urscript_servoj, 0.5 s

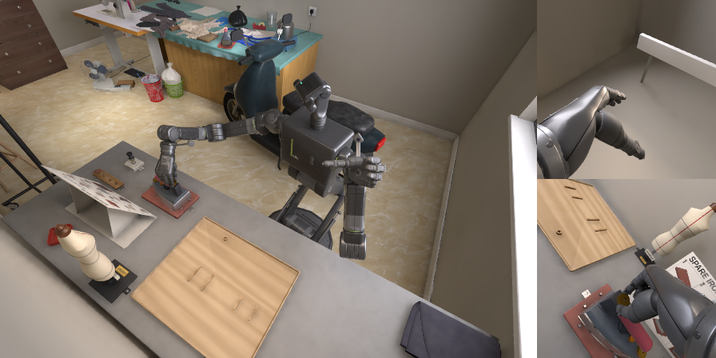R joints 58 52 -20 84 74 -88 -22, 551 -380 171, 1 0 -100, 82 57 1, 11, tips 15 27 125, 15 62 128, 6 44 74, -10 40 66, -21 39 60. L joints 70 31 0 131 -3 -64 91, 412 310 663, 84 -32 44, 0 -81 -59, 96, tips 15 12 123, 21 -106 124, 4 -106 125, -13 -107 122, -28 -104 102. Torso joints 246. Base. Camera 871 461 1088, -51 -44 -74, -67 74 3
servoj([1.0051, 0.9024, -0.3542, 1.4642, 1.2982, -1.5402, -0.3804]) # right
rq_move(226) # right
set_thumb([0.015, 0.027, 0.125]) # right
set_index([0.015, 0.062, 0.128]) # right
set_middle([0.006, 0.044, 0.074]) # right
set_ring([-0.010, 0.040, 0.066]) # right
set_little([-0.021, 0.039, 0.060]) # right
servoj([1.2172, 0.5434, -0.0060, 2.2942, -0.0490, -1.1184, 1.5797]) # left
rq_move(0) # left
set_thumb([0.015, 0.012, 0.123]) # left
set_index([0.021, -0.106, 0.124]) # left
set_middle([0.004, -0.106, 0.125]) # left
set_ring([-0.013, -0.107, 0.122]) # left
set_little([-0.028, -0.104, 0.102]) # left
set_torso([0.246])
set_base([0.000, 0.000, 0.0000])

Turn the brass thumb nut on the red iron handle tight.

servoj([1.0050, 0.9018, -0.3556, 1.4610, 1.2974, -1.5413, -0.3823]) # right
rq_move(255) # right
set_thumb([0.023, 0.081, 0.090]) # right
set_index([0.029, 0.001, 0.082]) # right
set_middle([0.006, 0.044, 0.069]) # right
set_ring([-0.010, 0.040, 0.061]) # right
set_little([-0.020, 0.039, 0.056]) # right
servoj([1.2163, 0.5424, -0.0071, 2.2919, -0.0509, -1.1161, 1.5802]) # left
set_base([0.000, 0.000, -0.0005])
